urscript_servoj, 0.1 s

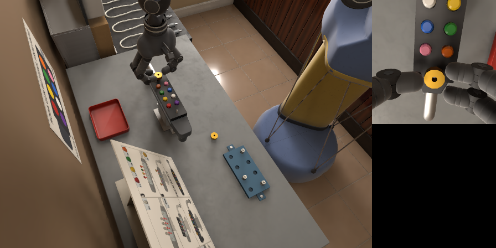R joints 8 113 -13 106 -79 20 146, 509 -757 160, 1 0 -100, 74 -68 1, 23, tips 0 -23 159, 15 22 160, -15 22 160. Torso joints 579. Base. Camera 992 -527 769, -49 -12 -86, -34 94 6
servoj([0.1420, 1.9744, -0.2337, 1.8524, -1.3713, 0.3511, 2.5562])
rq_move(217)
set_thumb([0.000, -0.023, 0.159])
set_index([0.015, 0.022, 0.160])
set_middle([-0.015, 0.022, 0.160])
set_torso([0.579])
set_base([0.000, 0.000, 0.0000])

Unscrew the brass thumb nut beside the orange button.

servoj([0.1302, 1.9897, -0.2385, 1.8532, -1.3510, 0.3626, 2.5516])
rq_move(232)
set_thumb([0.000, -0.018, 0.159])
set_index([0.015, 0.017, 0.160])
set_middle([-0.015, 0.017, 0.160])
set_base([0.000, 0.000, -0.0002])
